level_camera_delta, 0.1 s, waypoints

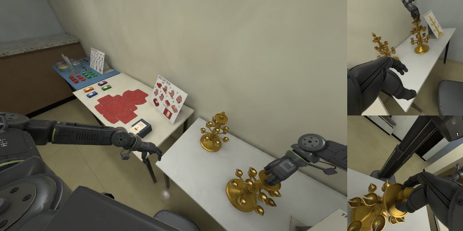R 418 541 150, 0 100 0, -88 0 -48, 34, tips 13 16 105, 20 63 106, 5 63 105, -8 34 55, -17 33 50. L -103 561 238, 13 94 -32, -93 0 -37, 50, tips 13 -8 105, 20 -70 105, 5 -71 105, -8 -34 55, -18 -33 50. Base. Camera 1585, 0 72 70, 100 0 0

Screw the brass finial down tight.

R500500500499501500498t500503500i500498500m500498500r500500499l500500499 L500500500500502500501t500500500i500500500m500501500r500500500l500500500 B500501500
